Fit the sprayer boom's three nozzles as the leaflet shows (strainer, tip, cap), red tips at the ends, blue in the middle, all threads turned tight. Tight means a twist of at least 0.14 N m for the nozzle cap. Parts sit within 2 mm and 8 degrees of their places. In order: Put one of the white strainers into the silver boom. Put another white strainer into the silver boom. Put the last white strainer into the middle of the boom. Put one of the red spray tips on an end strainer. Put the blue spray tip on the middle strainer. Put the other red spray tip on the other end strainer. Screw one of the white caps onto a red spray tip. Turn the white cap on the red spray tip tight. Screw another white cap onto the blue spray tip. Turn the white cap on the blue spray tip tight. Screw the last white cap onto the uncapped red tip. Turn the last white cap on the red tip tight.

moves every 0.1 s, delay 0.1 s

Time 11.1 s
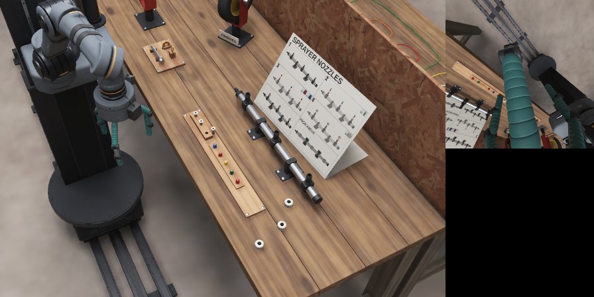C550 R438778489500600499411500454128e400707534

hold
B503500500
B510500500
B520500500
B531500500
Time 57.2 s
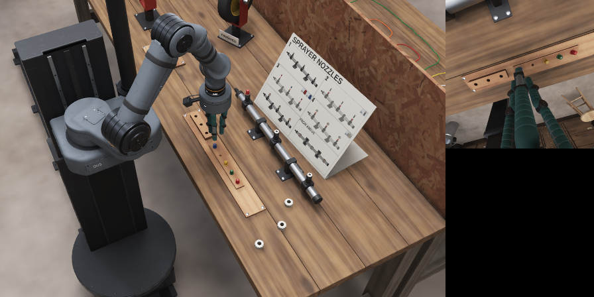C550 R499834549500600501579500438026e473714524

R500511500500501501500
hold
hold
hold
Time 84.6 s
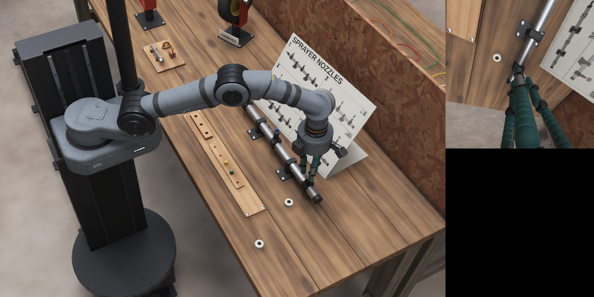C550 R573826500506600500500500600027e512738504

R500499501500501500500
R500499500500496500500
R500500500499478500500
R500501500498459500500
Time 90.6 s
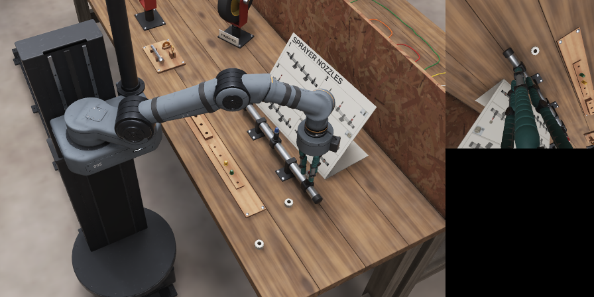C550 R573826500505600499414504449025e511740501

R501499500503551499500
R501499500503551499500
R501499500503551499500
R501499500503551499500
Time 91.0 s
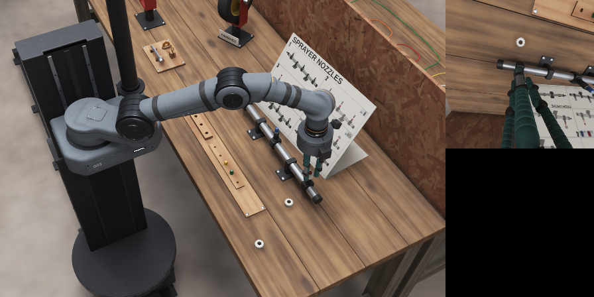C550 R573826500505600499403505524025e511739502

R501499500503551499500
R501499500503551498500
R501499500503551499500
R501500500503550499500
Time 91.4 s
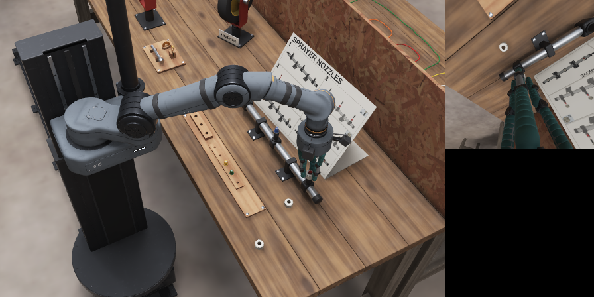C550 R573826500506600499448504585025e511738503

R501500500503547499511
R501499500502530499500
hold
hold
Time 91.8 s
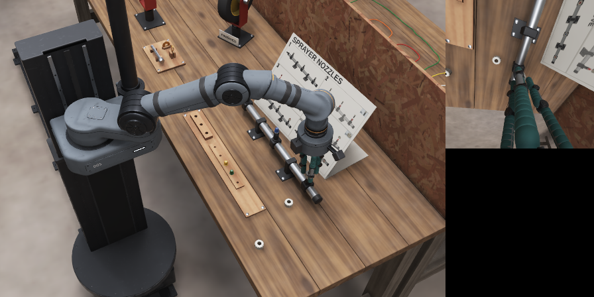C550 R573826500506600499506500600029e512738504

R499501500500496500500
R499501500499479500500
R500500500498459500500
R500500500497450500500
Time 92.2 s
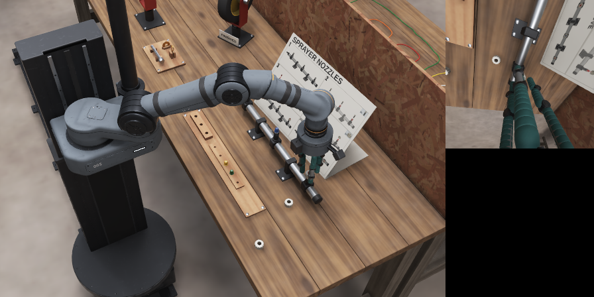C550 R573826500506600500496501600036e511737504

R500500499497449500500
R500500500497449501500
R500500500497449501500
R500500501498449500500
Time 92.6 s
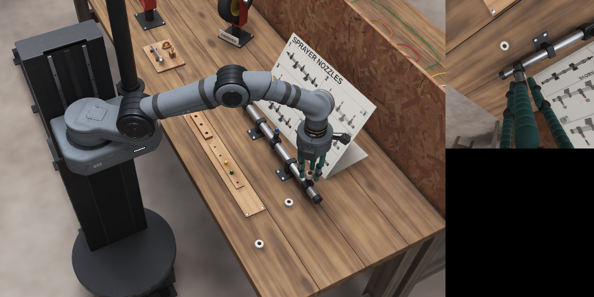C550 R573826500506600499428505570036e511738503

R500500500498449500500
R500500499497449500500
R500501500497449500500
R500500500498449501500
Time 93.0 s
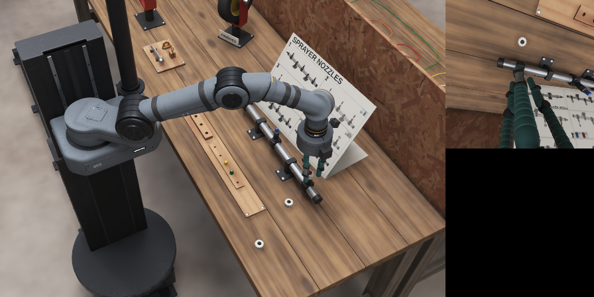C550 R573826500506600499400506499036e511739502

R500500500498450501500
R500500500497450500500
R500500500497449500500
R500500500497449500500
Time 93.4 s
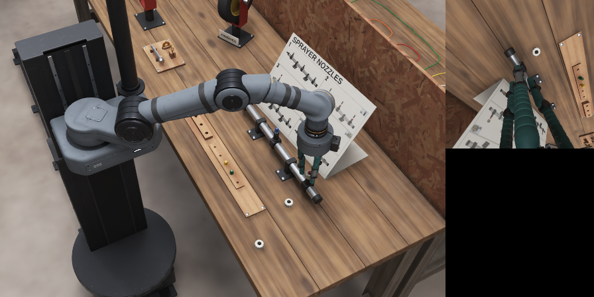C550 R573826500506600499429504430036e511740501

R500500500498449501500
R500500500498449501500
R500500500497449500500
R500500500497449500500
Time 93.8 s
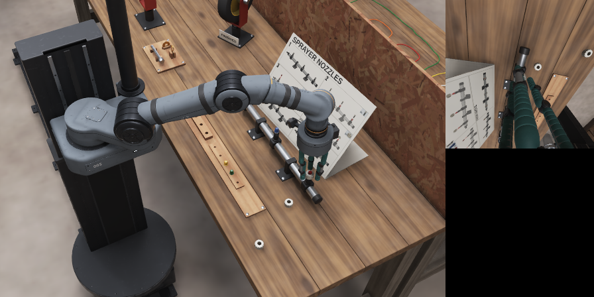C550 R573826500506600500498500400036e511741500

R500500500497449500500
R500500499497449500500
R500500500497449501500
R500500501497449501500
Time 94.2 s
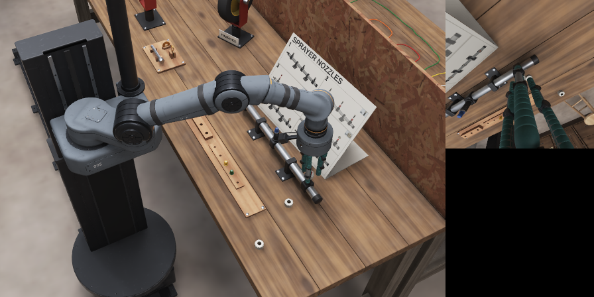C550 R573826500507600499561495421036e510740500

R500501501497449501500
R500500500498449500500
R500500500498450500500
R500500499497450500500
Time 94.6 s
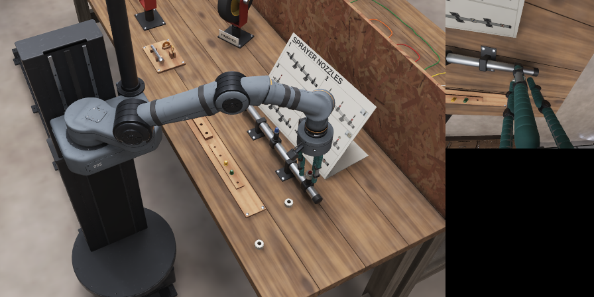C550 R573826500506600500600494497036e511741500

R500500500497453500500
R500500500498470500500
hold
hold
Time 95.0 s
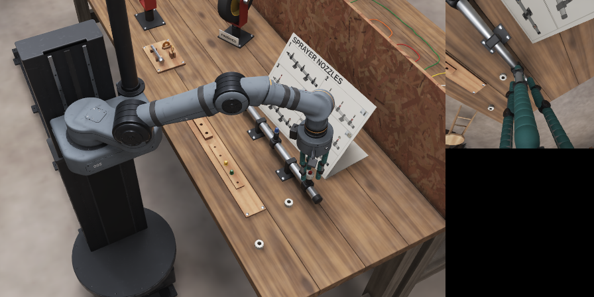C550 R573826500506600500582495557036e510741500

R500500500500500500483
hold
hold
hold
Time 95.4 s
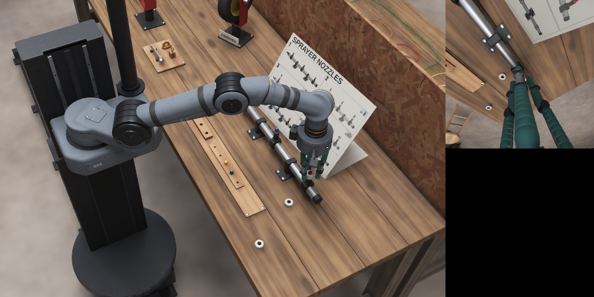C550 R573826500506600499581495558029e510741500

hold
hold
R501500500500500500493
hold
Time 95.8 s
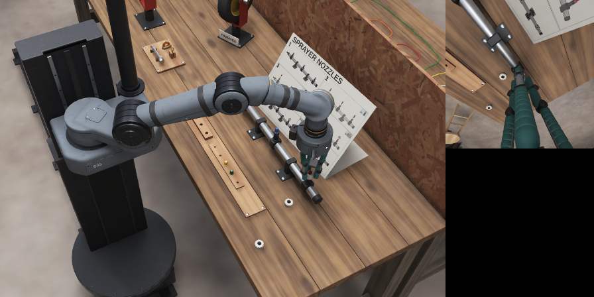C550 R573826500506600499582495558025e510741500

hold
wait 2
R501500500501521500500
R501500500502543499500
R501500500503551499500
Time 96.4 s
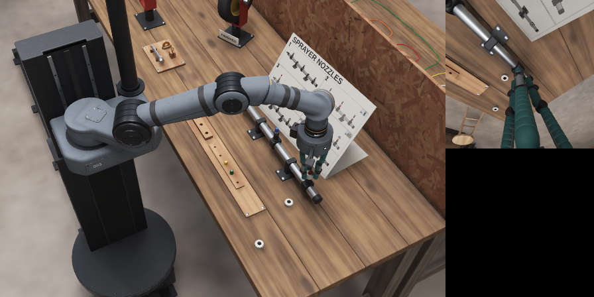C550 R573826500506600499588495547025e511742500

R501500500504551499500
R501500500504551499500
R501500500504551499500
R501499500504551499500
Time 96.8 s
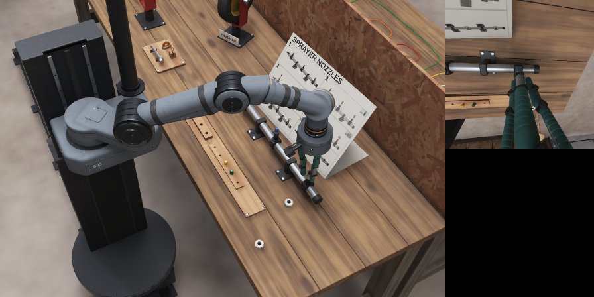C550 R573826500506600499596494472025e511741500

R501499500503551499500
R501499500503551499500
R501499500503551499500e499500498
R501499500503551499500
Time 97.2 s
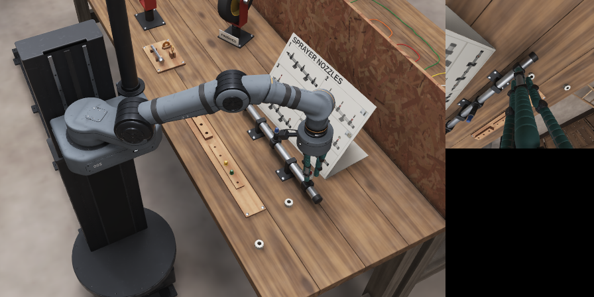C550 R573827500505600499541497409025e511741501

R501499500503551498500
R501499500503551498500
R501499500503551498500
R501500500504551499500
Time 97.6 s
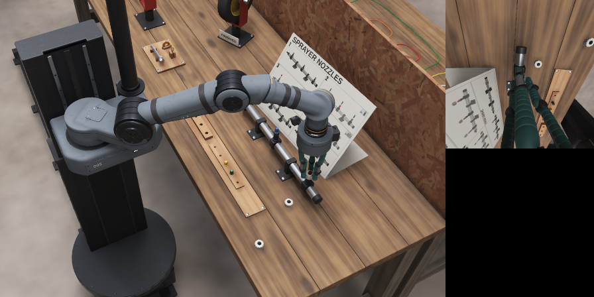C550 R573827500506600499474500403025e511741501

R501500500504551499500
R501500500503551499500
R501500500503551499500
R501500500503550499500
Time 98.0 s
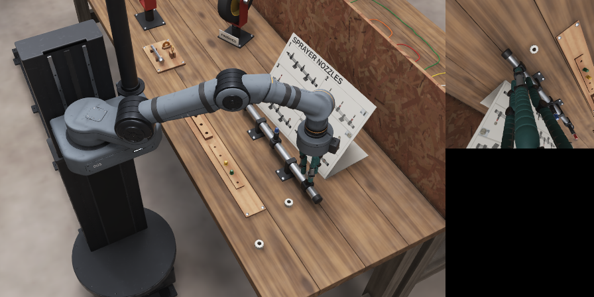C550 R573827500506600499410505457025e511740501

R501500500503550499500
R501500500503551499500
R501499500503551499500
R501499500503551499500
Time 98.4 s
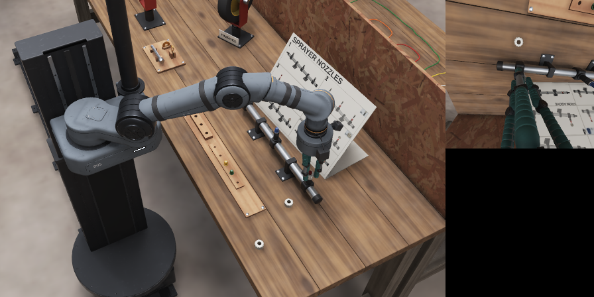C550 R573827500506600499406506532025e511739502

R501500500503551499500
R501500500503551499500
R501500500503551499500
R501500500503551499500
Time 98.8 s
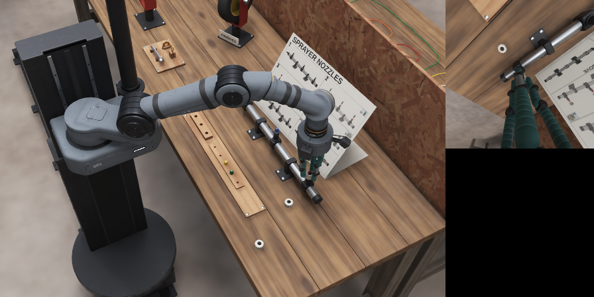C550 R573827500506600499447504584025e512739503

R501500500503548499511
R501500500502530499500
hold
hold
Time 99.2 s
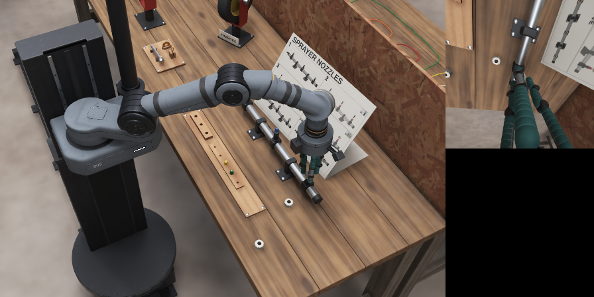C550 R573827500506600499509500600033e512738504

R500500500500496500500
R500500500499478500500
R500500500498459500500
R500500500498451500500
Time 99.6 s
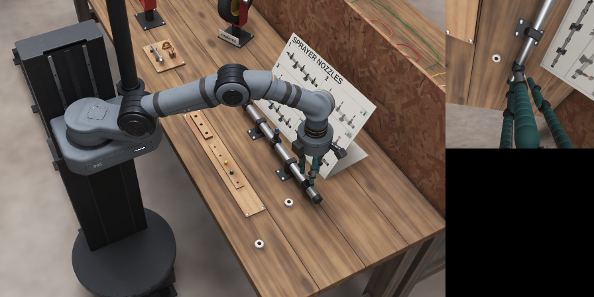C550 R573827500506600499486502599036e512738504

R500500500497449500500
R500500500497449500500
R500500500497449501500
R500500500497449501500
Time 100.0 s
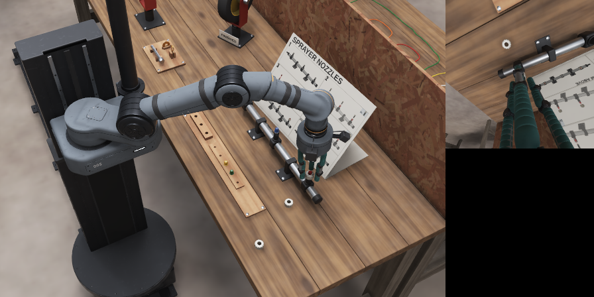C550 R573827500506600499421506562036e511738503

R500500500498449500500
R500500500498449500500
R500500499497449500500
R500500500497449500500
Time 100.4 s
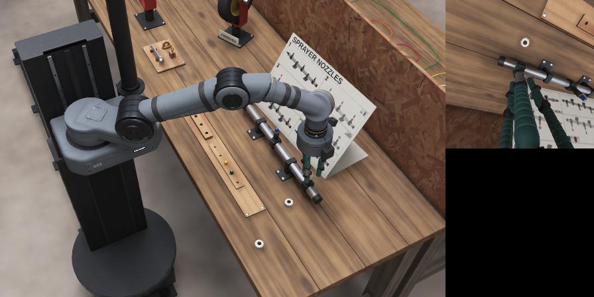C550 R573827500506600499401506489036e511739502

R500500500498449501500
R500500500498449501500
R500500500497449500500
R500500500497449500500
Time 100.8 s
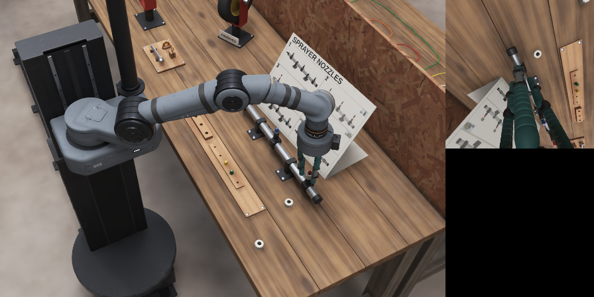C550 R573827500506600500437504422036e511740501

R499500500497449500500
R500500500497449501500
R500500500497449501500
R500500500498449501500
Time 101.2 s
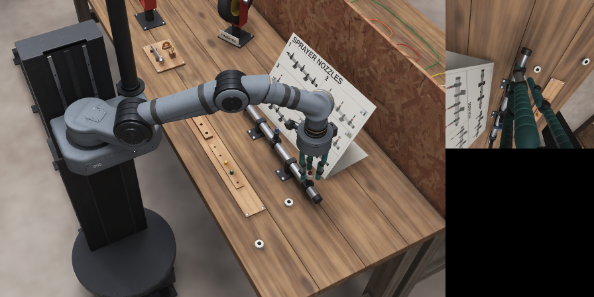C550 R573826500506600499510499400036e511740501

R500500500498449500500
R500500499497449500500
R500500500497449500500
R500501501497449501500
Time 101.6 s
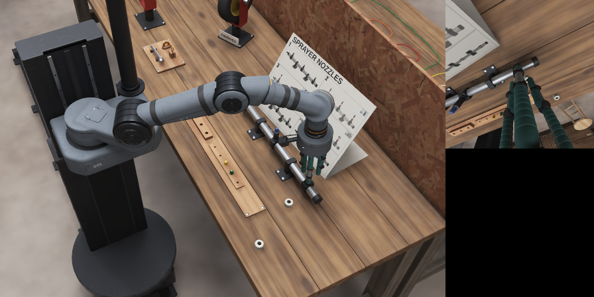C550 R573826500507600500577495436036e511741500

R500501500497449501500
R500500500497449500500
R500499500497449500500
R499499500497449500500
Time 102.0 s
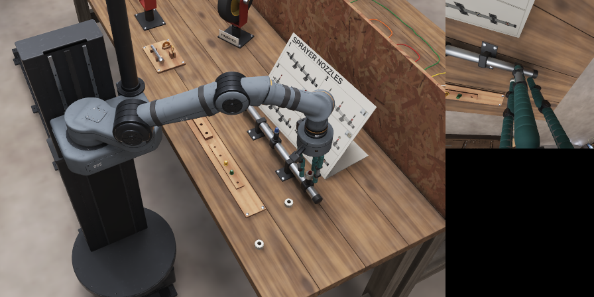C550 R573827500506600499599494508036e511741500

R500500500498453500500
R500500500499471500500
R500500500499490500500
R500500500
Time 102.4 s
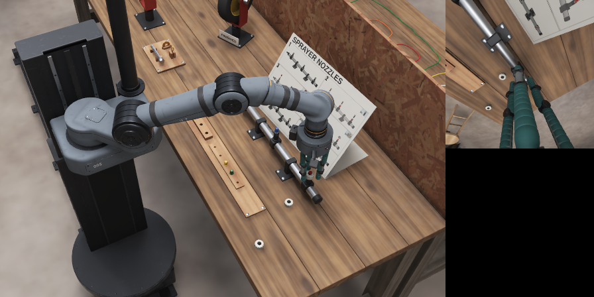C550 R573826500507600500581495559036e510741499

R500500500500500500483
hold
hold
hold
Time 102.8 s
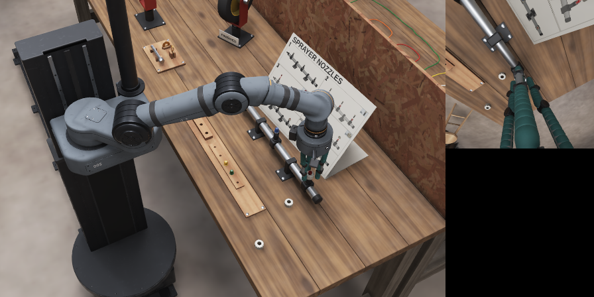C550 R573826500507600500580495559028e510741499

hold
hold
R501500500500500500492
hold
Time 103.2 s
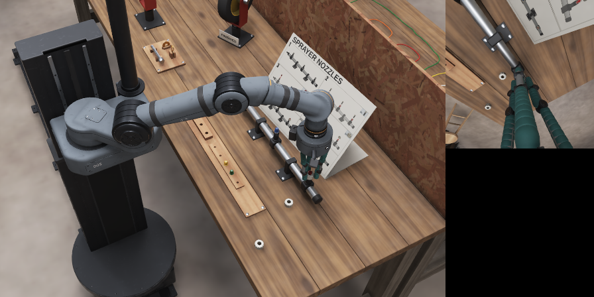C550 R573827500506600500580495559026e510741499

R501500500500500500504
hold
hold
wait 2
R501500500501522500500
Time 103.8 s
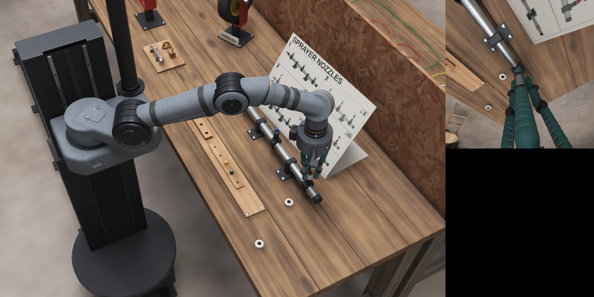C550 R573827500506600500581495559025e511742500

R501500500502544500500
R501500500503551499500
R501500500504551499500
R501500500504552499500
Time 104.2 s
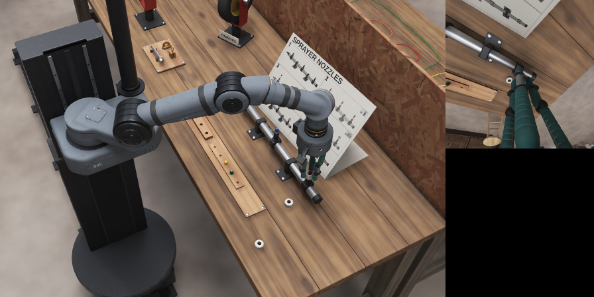C550 R573827500506600498599495512025e511741500

R501500500504552499500
R501500500503552499500
R501500500503552499500
R501500500503552499500e498502497
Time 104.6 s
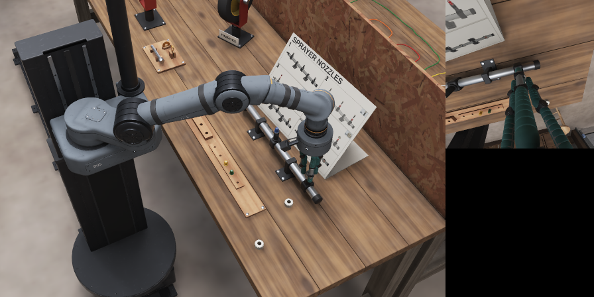C550 R573827500506600499578495438025e511741501

R501500500504551499500
R501500500504551498500
R501500500503552499500
R501500500503552499500
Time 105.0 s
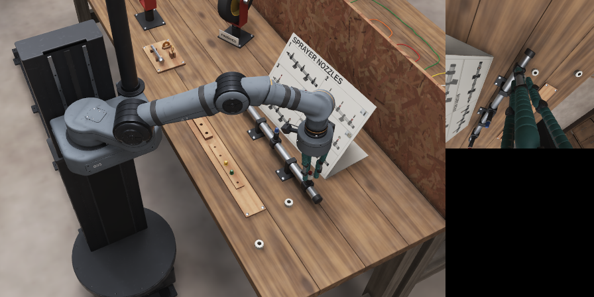C550 R573827500506600499512499401025e511741500

R501500500503552499500
R501500500503552499500
R501500500503551499500
R501500500503551499500
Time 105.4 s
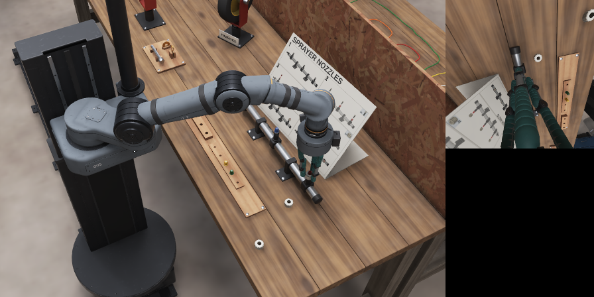C550 R573827500505600499438502422025e511741501

R501500500503550499500
R501500500503541499500
R501500500502532499500
R501500500502527499500
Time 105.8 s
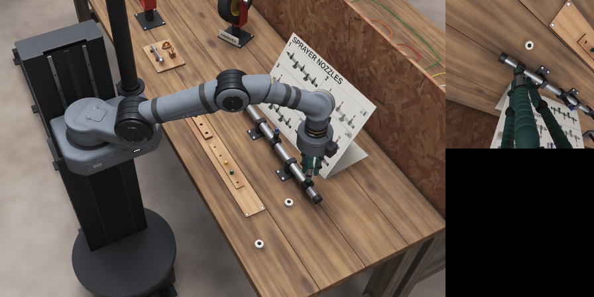C550 R573827500505600499402505481025e511740501

R501500500502526499500
R501500500502526499500
R501500500502526499500
R501500500502526499500
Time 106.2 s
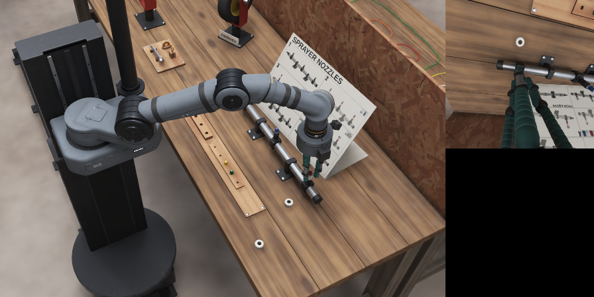C550 R573827500506600499403506522025e511740501

R501500500502526500500
R501500500502526500500
R501500500502526499500
R501500500502527499500
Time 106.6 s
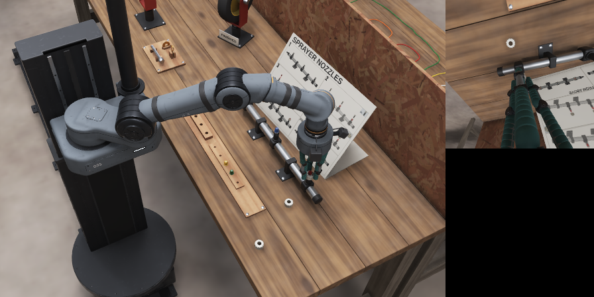C550 R573827500506600499419505558025e511740502

R501500500502525499500
R501500500502519499500
R501500500501513500500
R501500500501510500500
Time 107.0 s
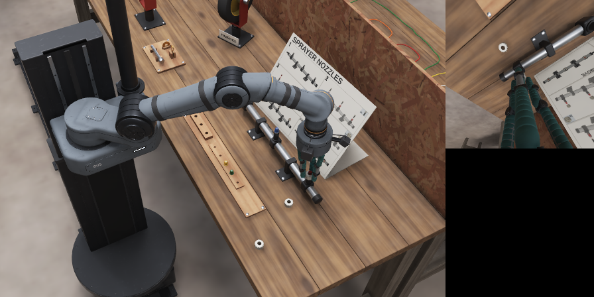C550 R573827500506600500443504582025e511739502

R500500500500499500500
hold
hold
hold
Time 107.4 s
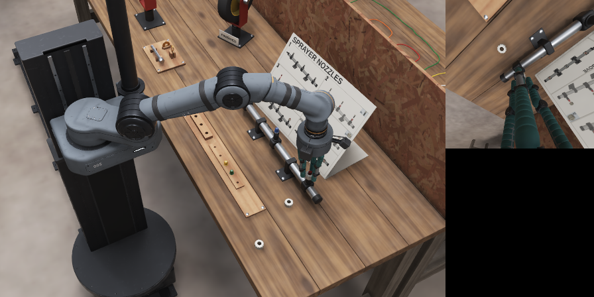C550 R573827500506600500447503584025e511739502

hold
R500500500500501500500
R500500500500504500500
R500500500500506500500
R500500500500506500500
hold
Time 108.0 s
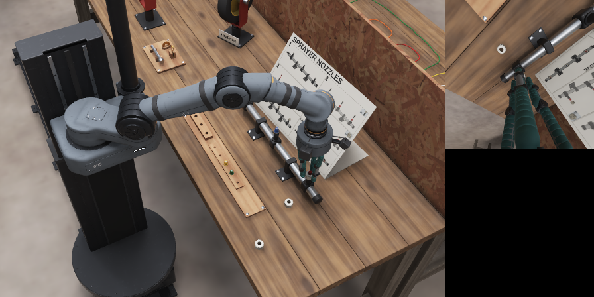C550 R573827500506600500449503586025e511739502

hold
hold
R500500500500502500514
hold
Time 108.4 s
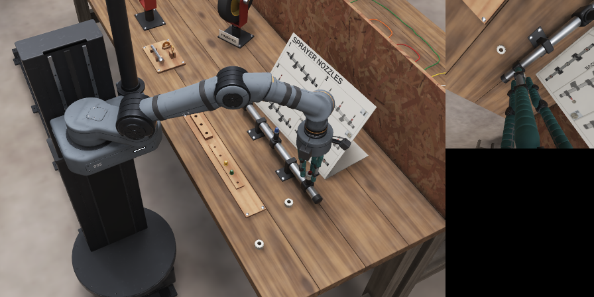C550 R573827500506600499451503587025e511739502

hold
hold
hold
hold
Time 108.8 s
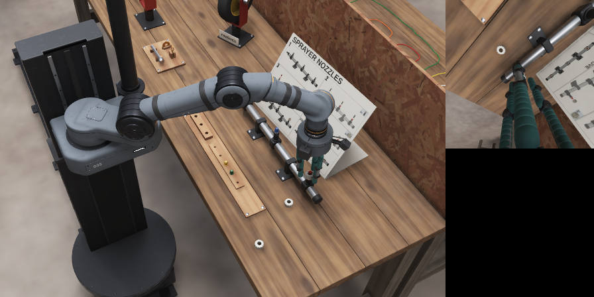C550 R573827500506600499453503588040e511739502

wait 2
R500491500
R500482500500498500500
R500476500500486499500
R500475500499473499500
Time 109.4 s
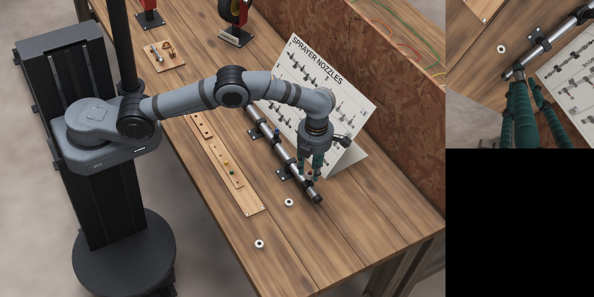C550 R573823500506600499452503587040e511738502

R500475499498465500500
R500476500498462500500
R499477500498461500500
R496478498498460500500
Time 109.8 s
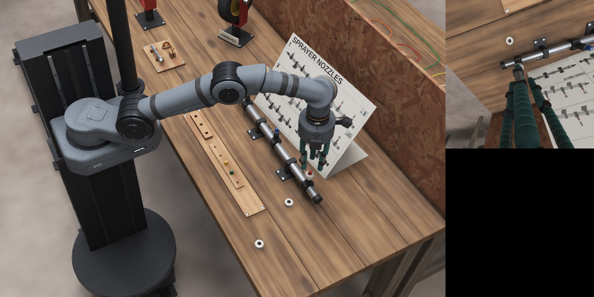C550 R573812500507600500417506555040e509734502

R491487493498460500500
R486498490498460500500
R484509489498460500500
R485515490498460500500
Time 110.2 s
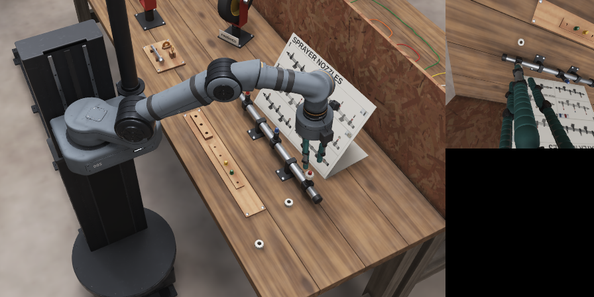C550 R569806498507600500400507497040e505729499

R486518491498460500500
R487519492498460500500
R488520493498460500500
R489520493498461500500
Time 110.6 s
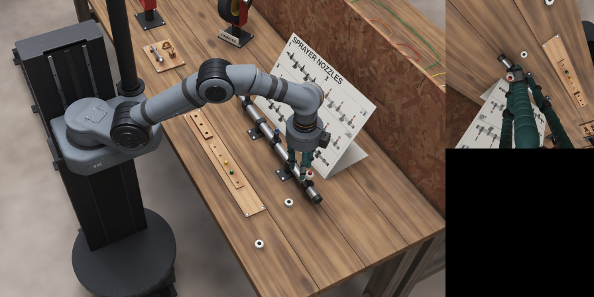C550 R563814494507600501420506440040e500726495

R491521494499461500500
R493522494499460500500
R494523496498460500500
R495524497498460500500
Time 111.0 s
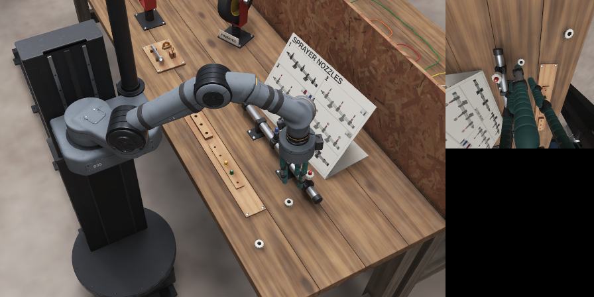C550 R559823491507600502468504405039e500728491

R498524499498460500500
R500524500498460500500
R501524500498461499500
R501524500498461499500
